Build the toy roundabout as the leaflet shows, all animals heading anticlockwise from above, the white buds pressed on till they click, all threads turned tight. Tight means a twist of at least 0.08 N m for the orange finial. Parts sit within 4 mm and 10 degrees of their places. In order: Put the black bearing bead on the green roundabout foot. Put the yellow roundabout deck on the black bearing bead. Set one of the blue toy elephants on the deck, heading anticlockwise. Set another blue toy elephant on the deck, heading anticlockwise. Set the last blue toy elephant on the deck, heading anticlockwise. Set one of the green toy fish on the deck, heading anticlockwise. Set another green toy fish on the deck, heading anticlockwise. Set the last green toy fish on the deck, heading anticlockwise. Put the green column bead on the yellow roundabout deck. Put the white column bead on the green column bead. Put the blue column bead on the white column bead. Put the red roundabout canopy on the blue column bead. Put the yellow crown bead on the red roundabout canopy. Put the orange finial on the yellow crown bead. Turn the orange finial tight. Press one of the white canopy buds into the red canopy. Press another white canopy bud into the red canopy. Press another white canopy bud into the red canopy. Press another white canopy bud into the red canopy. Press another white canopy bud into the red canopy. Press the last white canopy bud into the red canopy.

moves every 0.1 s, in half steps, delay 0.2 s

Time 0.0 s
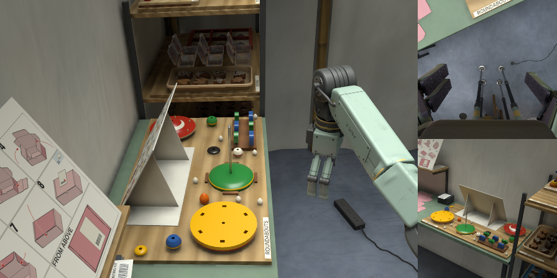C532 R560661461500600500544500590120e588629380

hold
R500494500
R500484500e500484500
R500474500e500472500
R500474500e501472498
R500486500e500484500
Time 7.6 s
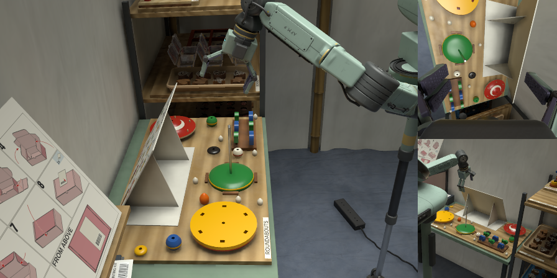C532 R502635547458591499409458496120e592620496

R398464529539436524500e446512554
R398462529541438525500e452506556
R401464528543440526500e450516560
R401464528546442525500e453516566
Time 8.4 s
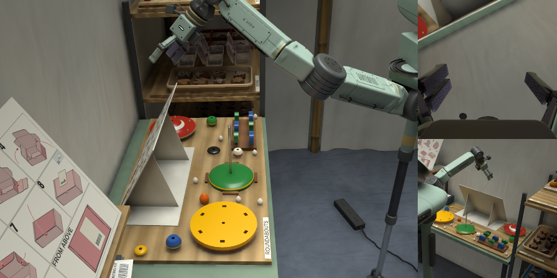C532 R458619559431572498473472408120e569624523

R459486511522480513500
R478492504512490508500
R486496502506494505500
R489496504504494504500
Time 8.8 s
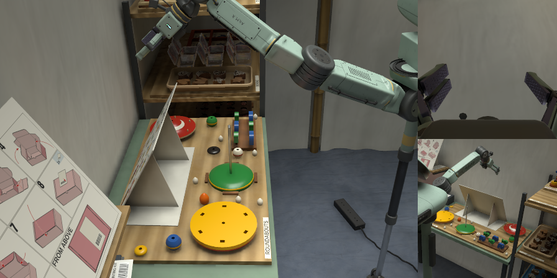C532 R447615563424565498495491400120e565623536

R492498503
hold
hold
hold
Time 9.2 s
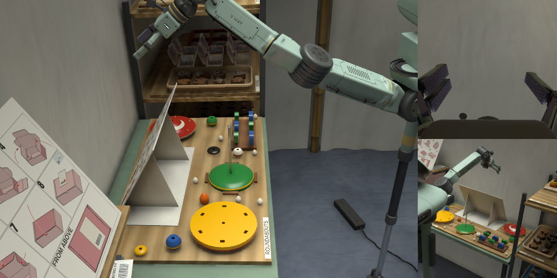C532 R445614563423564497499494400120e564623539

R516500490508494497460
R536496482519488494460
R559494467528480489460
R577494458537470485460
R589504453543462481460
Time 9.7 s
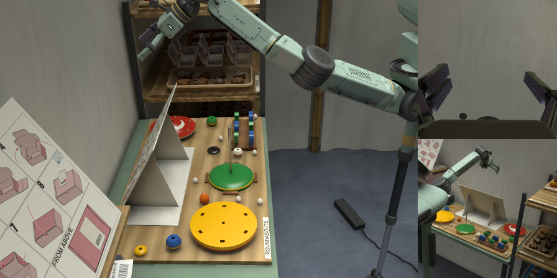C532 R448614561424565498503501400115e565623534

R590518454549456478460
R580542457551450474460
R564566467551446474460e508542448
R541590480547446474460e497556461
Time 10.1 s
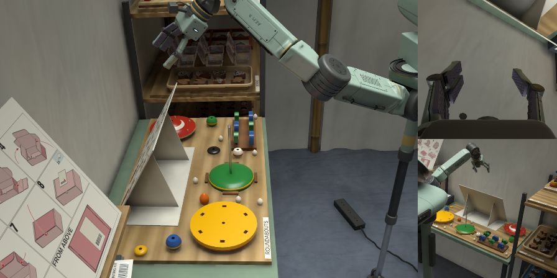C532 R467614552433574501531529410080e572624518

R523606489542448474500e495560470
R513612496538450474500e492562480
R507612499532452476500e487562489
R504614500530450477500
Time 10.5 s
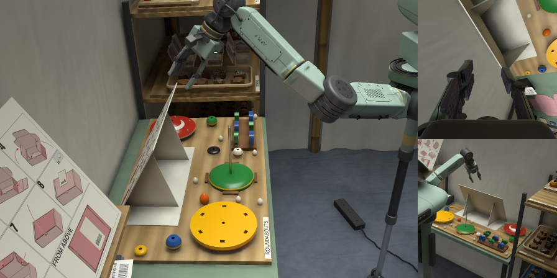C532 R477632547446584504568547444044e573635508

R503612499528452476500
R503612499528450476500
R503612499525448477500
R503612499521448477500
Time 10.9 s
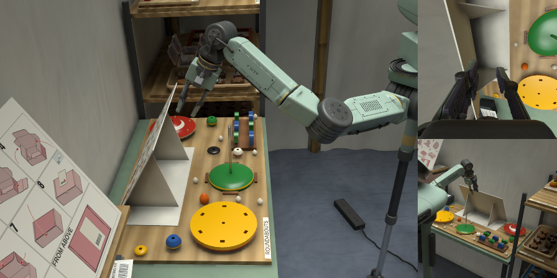C532 R478657547458591507589542485031e571649505

R503610499521450477500
R504614502519448476500
R503608499516448477500e494558513
R504602500513450478500e492554516
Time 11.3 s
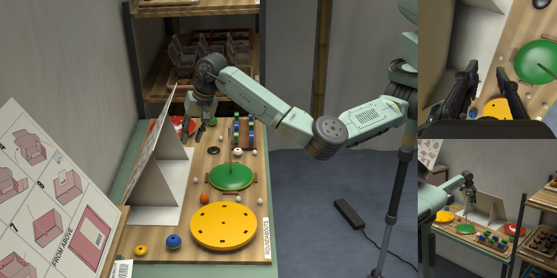C532 R479682547472595510593525527031e570662505

R504588502511456479500e495548518
R503562499507468486500e496530512
R501538498504482493500
R500522500502490496500
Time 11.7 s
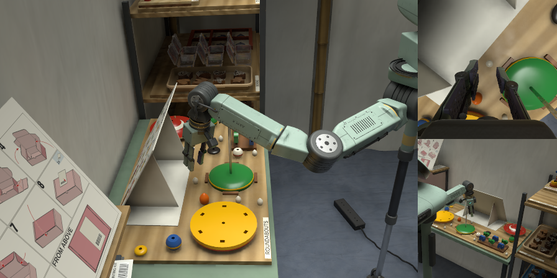C532 R479704547484598512579505561031e569674509

R500514500502494496500
R500506500501496498500
hold
hold
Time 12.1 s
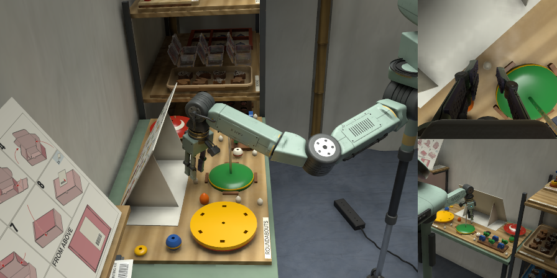C532 R479710546487598513572500569031e569676509

R500500500
R500504500
R499520502498500499500
R496536503
R496540504
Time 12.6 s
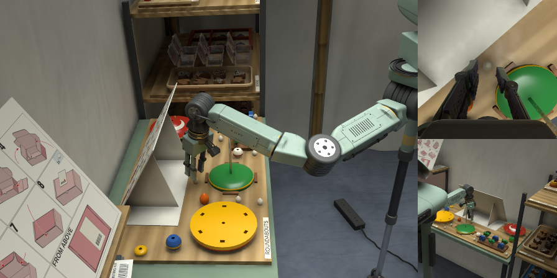C532 R479711547487598513572500570031e569677509

R496532503
R499516502
hold
R500500500
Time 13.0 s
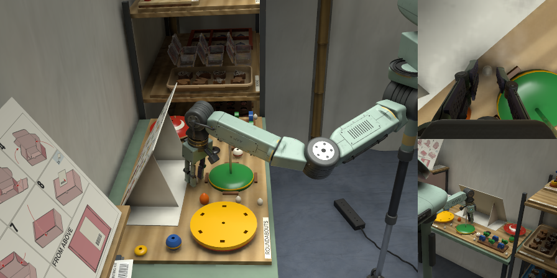C532 R479718547488599512571500570031e569680510

hold
R500500500500502500477
R500500500
R500500500500500500500
hold
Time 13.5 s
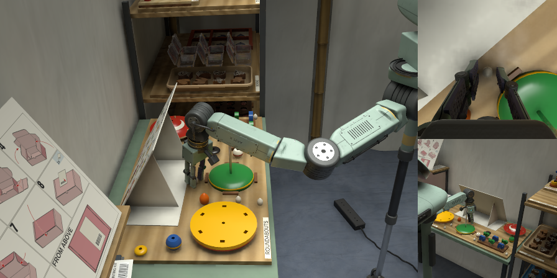C532 R479719547488599512572500569031e569680510

hold
hold
R500498500
R499482502
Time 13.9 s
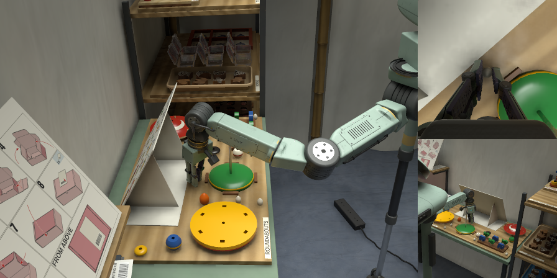C532 R479719547488599512572500569016e569680510

R501464507
R505456525498510499500
R507458548498520499500
R511464572498530499500
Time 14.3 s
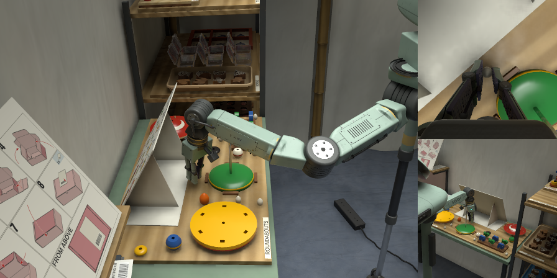C532 R479715548488598512572500570015e568678511

R513472589498538499500
R517482600499542497500
R516490602501544498500
R514502601500542500500
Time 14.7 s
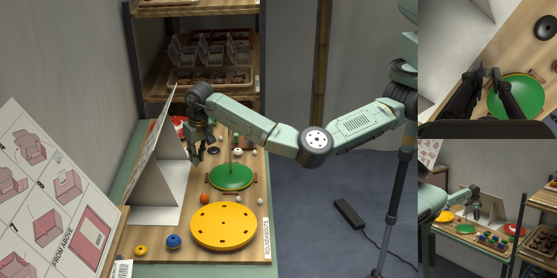C532 R481707563491599513585501552015e564673517

R516512602502540501500
R515522599502538501500
R515530595503536499500e485516557
R513532585503532499500
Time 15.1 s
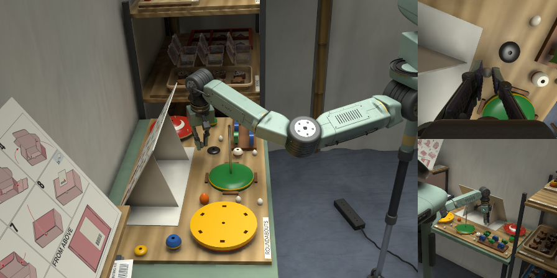C532 R484707585496599515597500523015e559672528

R512528569502526501500
R506518546502518501500
R504510527502512501500
R503504513
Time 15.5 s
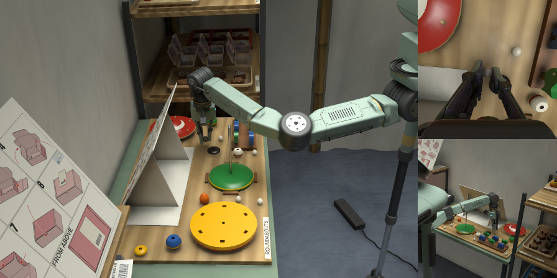C532 R487713604501599516600500498015e556674539

hold
hold
R498508499
R498516499
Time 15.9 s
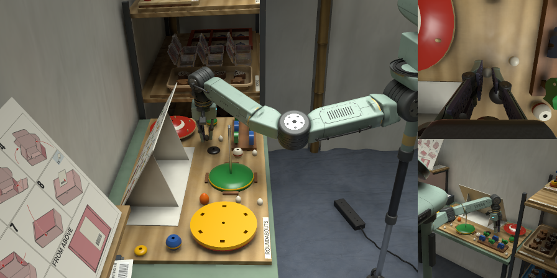C532 R487715607501599517600500493015e555675541

R500518500
R501514498
R500510500
R500506500
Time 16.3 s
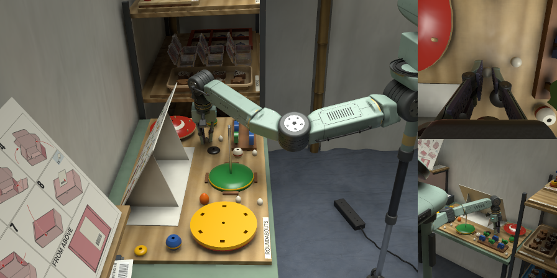C532 R487718607501599517600500493015e556676541

R500504500
hold
hold
R500500500500500500540
R500500500500500500540
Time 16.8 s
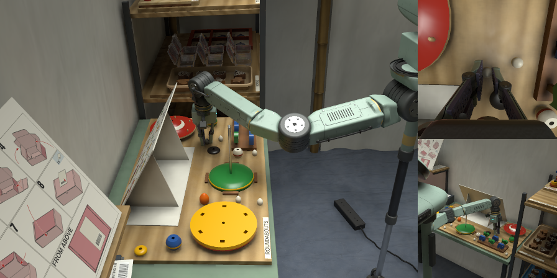C532 R487719607501598517600500493015e556677541

R500500500500500500540
R500500500500500500540
R500500500500500500534
hold
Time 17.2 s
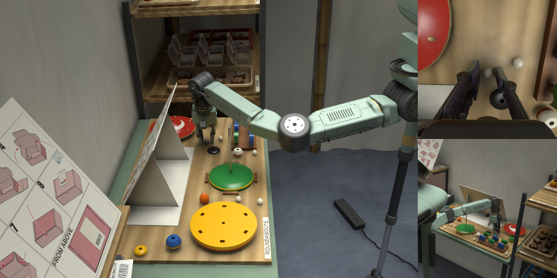C532 R487719607501598517600500493032e556677541

hold
hold
hold
hold
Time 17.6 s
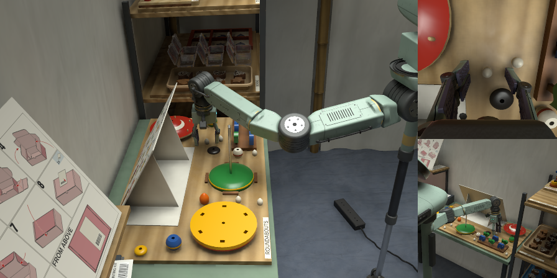C532 R487719607501598517600500493061e556677541

R499490497
R500474496
R502464487498506499500
R509464473497518501500
R515474456497534501500
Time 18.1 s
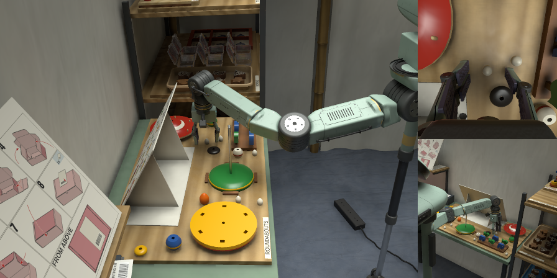C532 R487716607501599517600500493061e556676541

R519488440497548501500
R520496443496548500500e510486458
R514500458498534499500e508484466
R510500476498520499500e506488479
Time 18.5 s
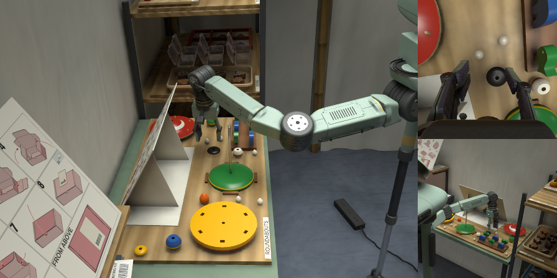C532 R490711598504599515595501470061e557673534

hold
hold
hold
R501518503
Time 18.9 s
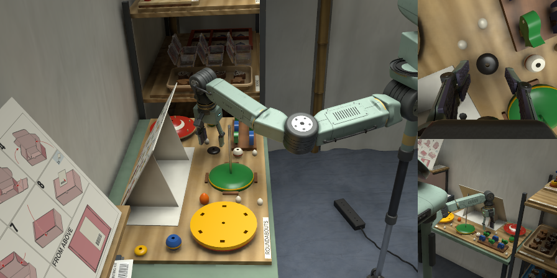C532 R493711592506599512589500454061e558670529

R502538505500502500500
R502542505
R503534504
R504518502
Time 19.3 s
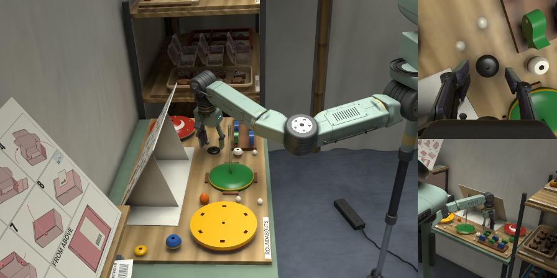C532 R493715592506599512588500453061e558672530

hold
hold
R498500499500500500484
hold
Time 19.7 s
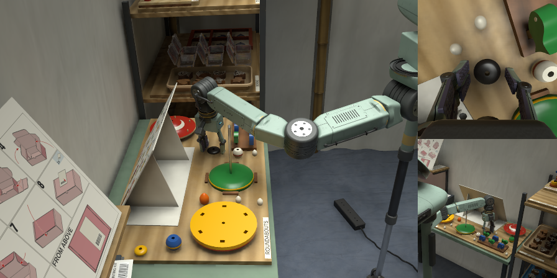C532 R493719593506599512588500453061e559675529

hold
hold
hold
hold
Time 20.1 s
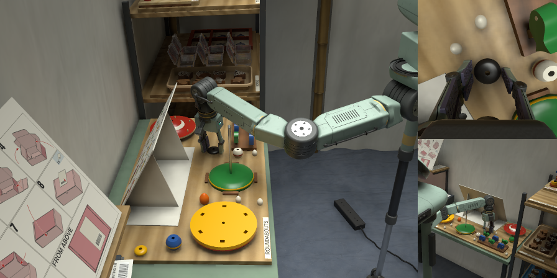C532 R493719593507599512588500453047e559675529

R500496500
R500480500
R502460496500498500500
R505442485500492500500
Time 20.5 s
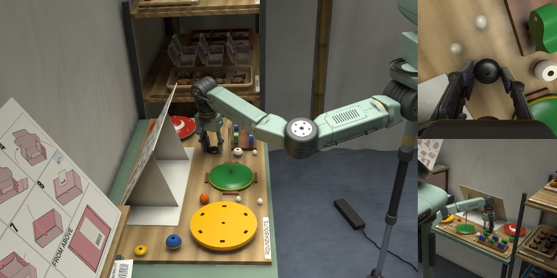C532 R493718593507599512588500453046e559675529

R511428470500486500500e508450466
R514418454500480500500e515424447
R520414443498476499500e524424443
R520412438498476499500e530424445
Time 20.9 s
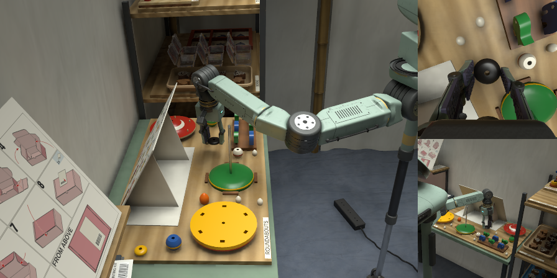C532 R495705588505599512592500460046e559667526

R520412438501476498500e534418450
R520412438501474498500e535422457
R521410437501474498500e539438459
R522412439500476500500e535446466
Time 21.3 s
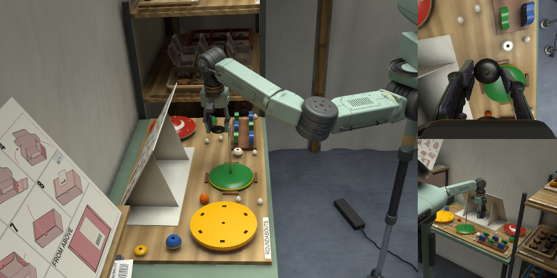C532 R499686575503599513598500478046e565650514

R522416435498478499500e542434470
R522428433501474498500e548440466
R522448433501472498500e545464464
R518482446501474498500
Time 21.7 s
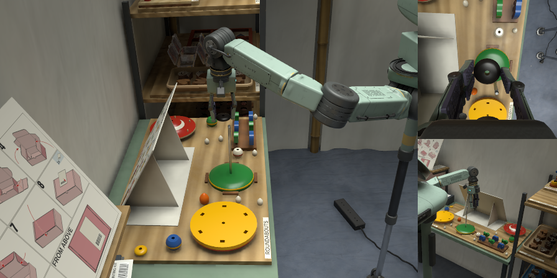C532 R504667561500599513600500496046e574636506

R509512469500482500500
R503516486500490500500
R502506496
hold
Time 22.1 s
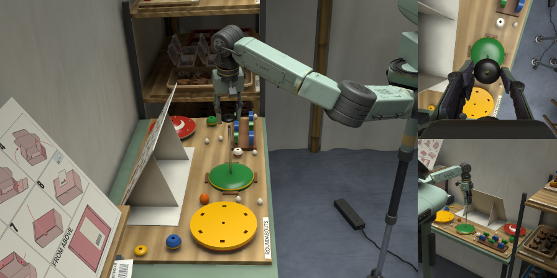C532 R508664551498599514599500514046e582632499

hold
R500508500
R501516498
R501516498
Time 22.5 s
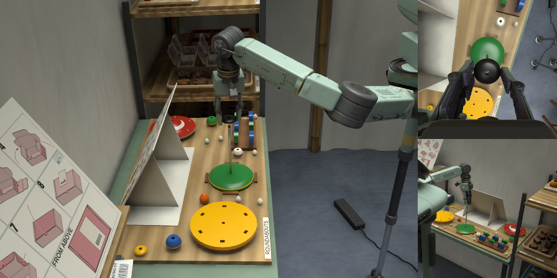C532 R508665551498599514599500514046e583632498

R500514500
R500512500
R500512500
R500514500
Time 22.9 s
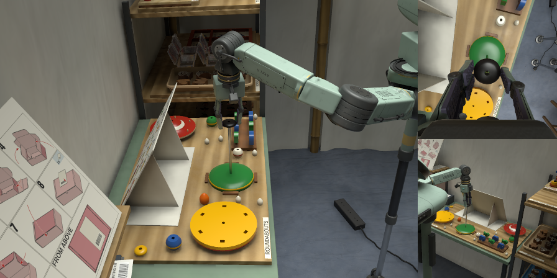C532 R508668551498599514599500514046e583634497

R500514500
hold
hold
hold
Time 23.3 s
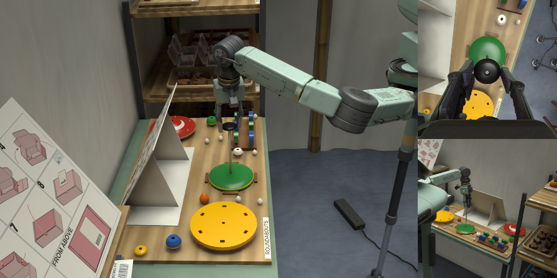C532 R508671551498599514599500514046e583635496

R500520500509498500500
R501544498521498502500
R500564496530500504500
R500572496533500505500
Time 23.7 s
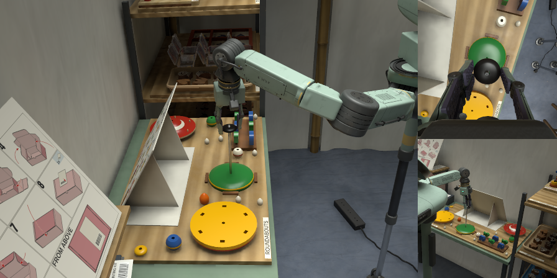C532 R508674551498598518599500515046e583637495

R500576496531500505500
R500576496525500504500
R501578498514500503500e515568483
R500580500e511558492
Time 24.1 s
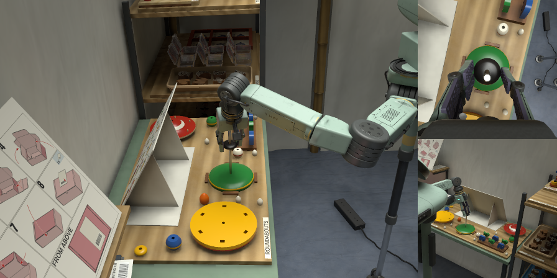C532 R508689550494591540599500514046e589653486

R500574500
R500568500
R500554500
R501534498
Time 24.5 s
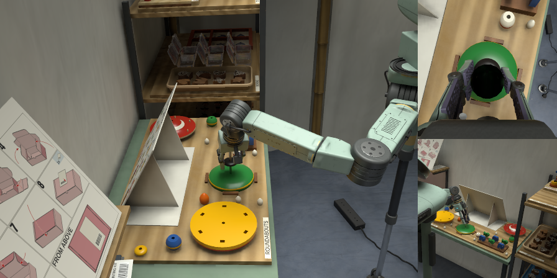C532 R508706550494589544599500514046e592666484

R501516498
hold
hold
R500502500500500500511
